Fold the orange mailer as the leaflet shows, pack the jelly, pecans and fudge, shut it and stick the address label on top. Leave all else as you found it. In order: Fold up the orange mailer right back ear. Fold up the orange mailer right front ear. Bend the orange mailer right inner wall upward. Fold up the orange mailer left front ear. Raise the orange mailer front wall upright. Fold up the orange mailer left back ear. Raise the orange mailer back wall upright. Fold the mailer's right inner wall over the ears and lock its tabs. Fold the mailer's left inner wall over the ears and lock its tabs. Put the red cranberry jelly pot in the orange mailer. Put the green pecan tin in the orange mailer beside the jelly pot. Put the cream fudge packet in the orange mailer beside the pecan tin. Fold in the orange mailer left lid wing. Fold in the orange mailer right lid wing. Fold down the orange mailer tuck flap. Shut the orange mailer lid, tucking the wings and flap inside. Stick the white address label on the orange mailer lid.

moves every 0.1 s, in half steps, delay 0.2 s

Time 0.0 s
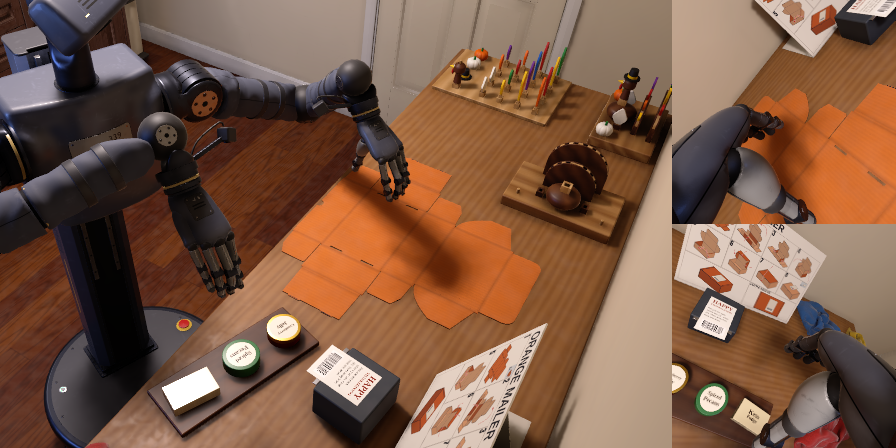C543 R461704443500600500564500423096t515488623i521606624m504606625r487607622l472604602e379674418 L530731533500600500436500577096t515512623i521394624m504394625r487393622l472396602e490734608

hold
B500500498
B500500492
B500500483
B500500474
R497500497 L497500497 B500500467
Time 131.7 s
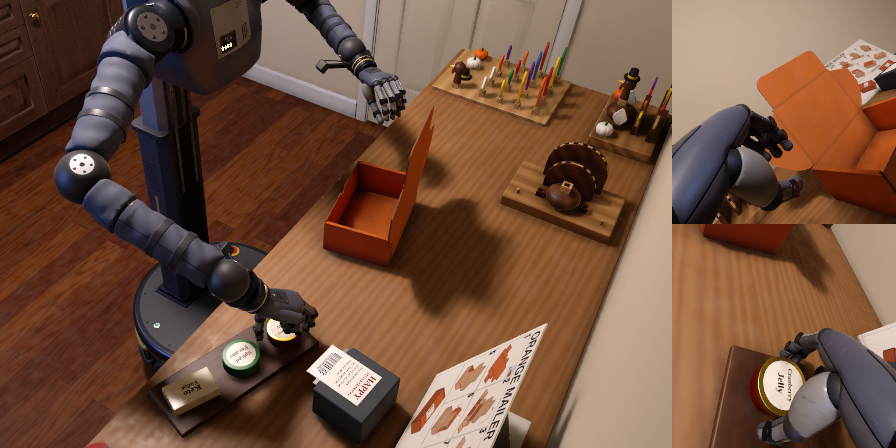C543 R487770462500600500592501538079t515500624i524594625m506594625r490540566l479539560e398694480 L539735601532571437468571563030t515476624i521431625m504431625r488430622l473428609e485717720

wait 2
Rt500505500i500494500m500495500
hold
Rt500505500i500494500m500495500
Rt500505500i500494500m500495500
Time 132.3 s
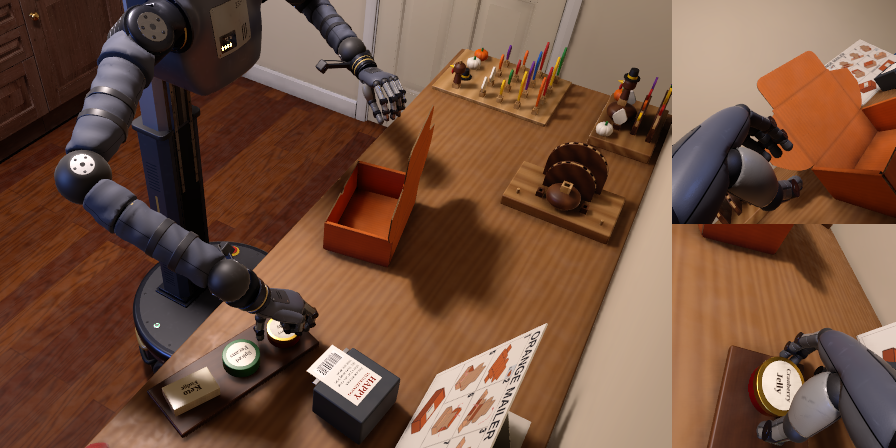C543 R487770462500600500592501538074t515502624i524591625m506591625r490540566l479539560e399694480 L539735601532571437468571563030t515476624i521431625m504431625r488430622l473428609e485717720

Rt500505500i500494500m500495500
Rt500505500i500499500m500495500
Rt500499500i500501500m500495500
Rt500504500i500497500m500498499
Rt500510500i500494500m500496499r500500497l500500498
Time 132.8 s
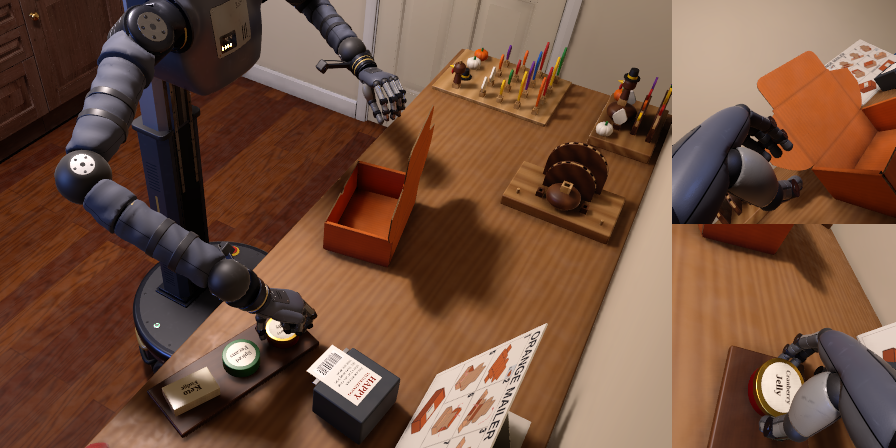C543 R487770462500600500592501538064t515507624i524585625m506586626r490540566l479539560e399694480 L539735601532571437468571563030t515476624i521431625m504431625r488430622l473428609e485717720

Rt501516499i499492500m500495499l501500497
Rr500500497
Ri499492500m500493499r500500497l501501497
Rr500500497
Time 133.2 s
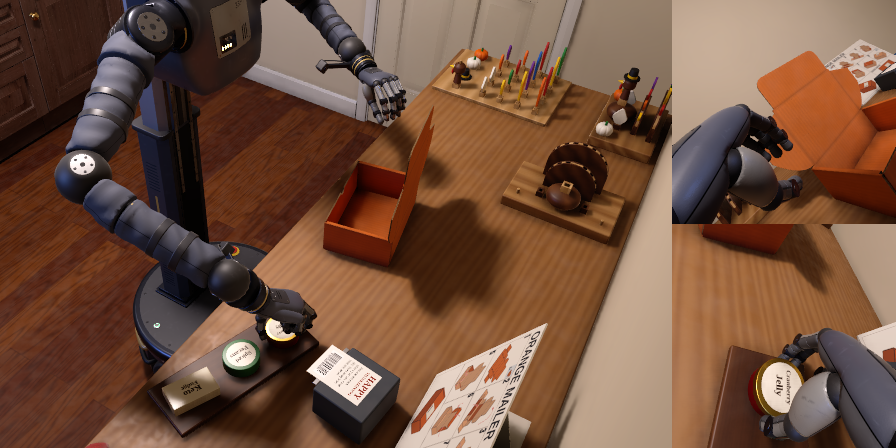C543 R487770462499600500592501538062t515508624i524584625m506585625r490540564l479539558e399694480 L539735601532571437468571563030t515476624i521431625m504431625r488430622l473428609e485717720

Rr500500497l500500498
Rr500500497l500500498
R498490501
R498478501t500514499r500501497l500501498
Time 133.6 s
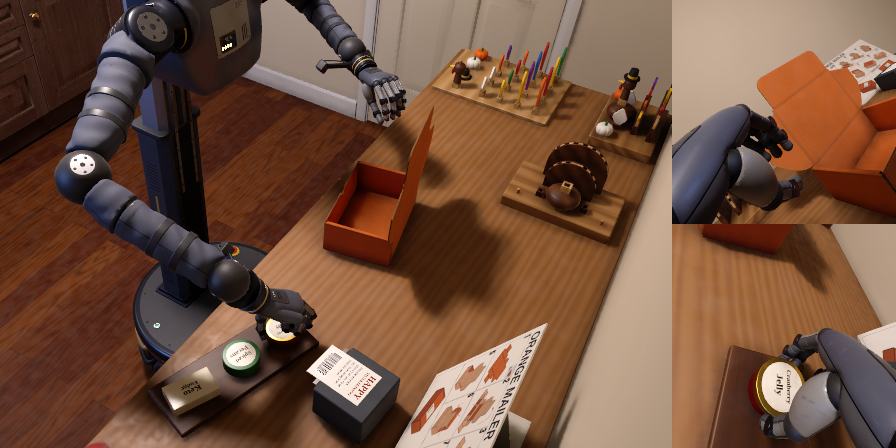C543 R487770462499600500592501538061t515508624i524584625m506585625r490540561l479540555e399694480 L539735601532571437468571563030t515476624i521431625m504431625r488430622l473428609e485717720

R501458502
R503438503
R510428518500498500500r499501499l500501499
R525430542
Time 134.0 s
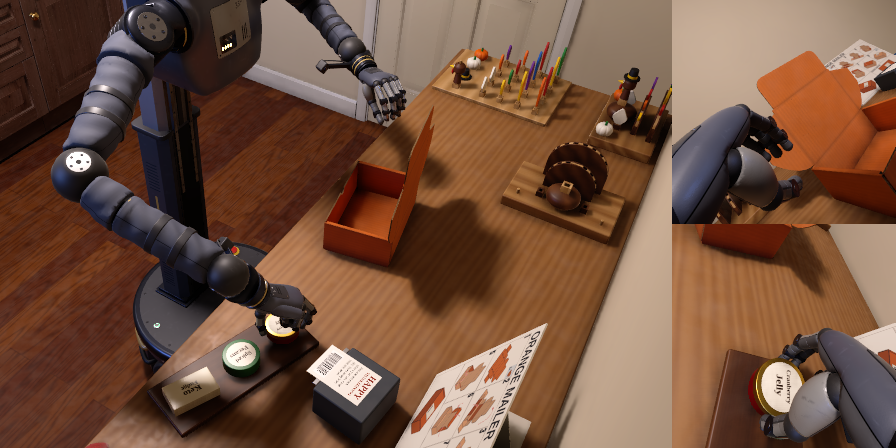C543 R487765462500600500592500538061t515508624i524584625m506585625r490541558l479540553e397692480 L539735601532571437468571563030t515476624i521431625m504431625r488430622l473428609e485717720

R538444564500498500500e506480495
R547464581r500501499l500501499e519490495
R552478590500498500500
R552482590
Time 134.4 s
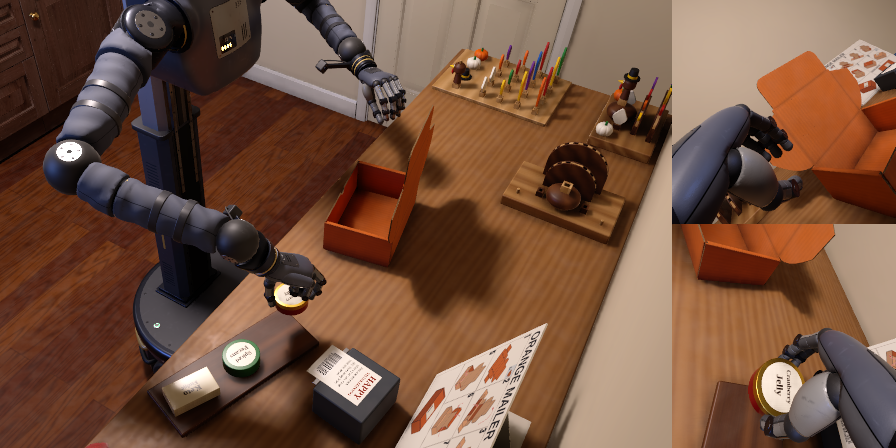C543 R492751471500600500592500539061t515508624i524584625m506585625r490542557l478541552e396687479 L539735601532571437468571563030t515476624i521431625m504431625r488430622l473428609e485717720

R552480590502498499500
R550480591
R550482591500498500500
R552482590500498500500e559508502
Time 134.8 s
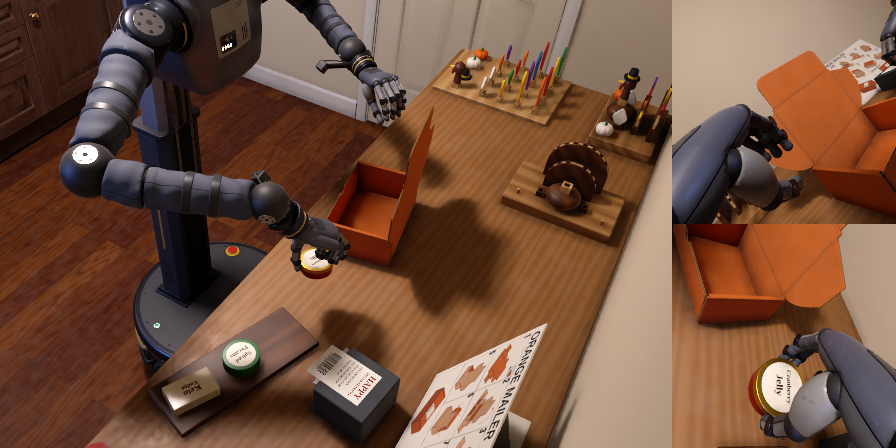C543 R503746490500600500591500541061t515508624i524584625m506585625r490542556l478542551e404688478 L539735601532571437468571563030t515476624i521431625m504431625r488430622l473428609e485717720

R549484592
R543488595502498499500
R537492597
R533496598500498500500
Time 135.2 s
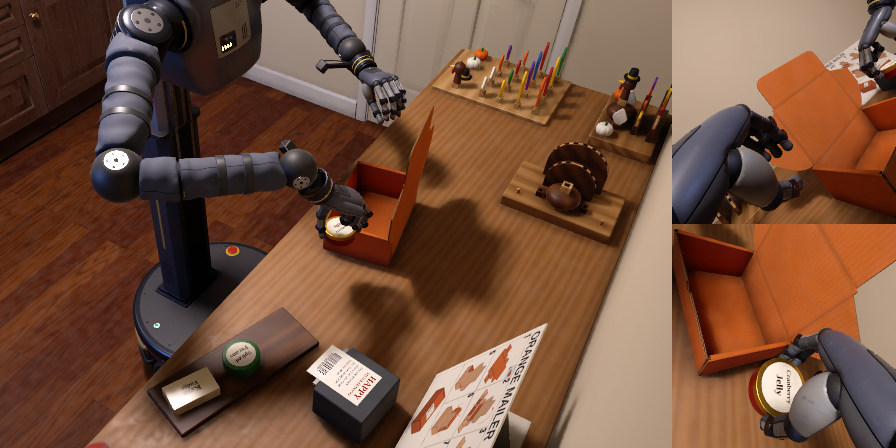C543 R514742511500600500591501542061t515508624i524584625m506585625r490542556l478542551e417691479 L539735601532571437468571563030t515476624i521431625m504431625r488430622l473428609e485717720

R531500599500498500500
R530500601500498500500
R530500601e573514530
R530500601500498500500
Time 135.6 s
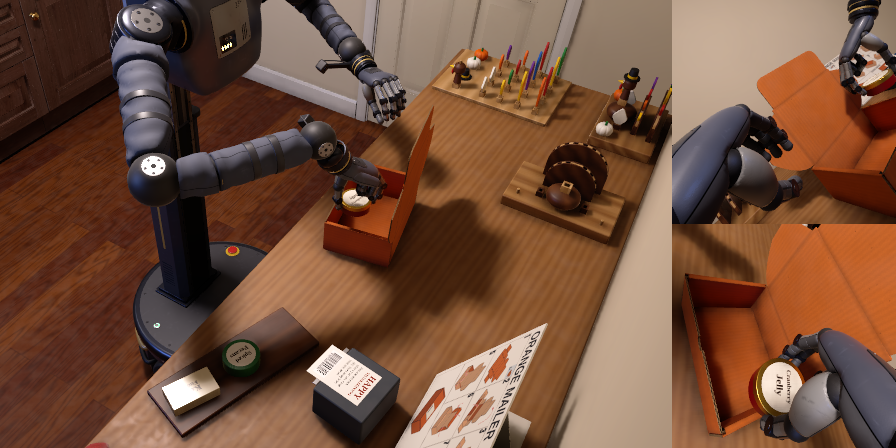C543 R523742535500600500590500543061t515508624i524584625m506585625r490542556l478542551e435697485 L539735601532571437468571563030t515476624i521431625m504431625r488430622l473428609e485717720

R530504598
R530514595
R522534576
R512558542
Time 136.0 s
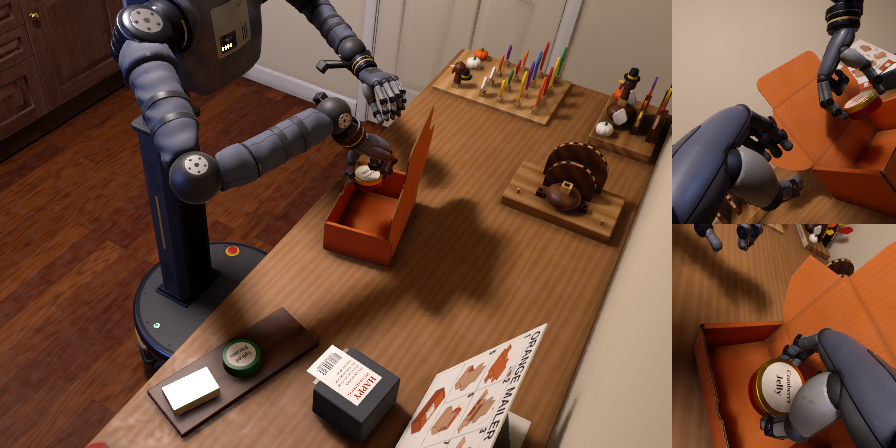C543 R529742555499600500590501544061t515508624i524584625m506585625r490542556l478542551e447699491 L539735601532571437468571563030t515476624i521431625m504431625r488430622l473428609e485717720

R503574516
R500578503
R499572498
R499562498t502514500r500501500e493520511
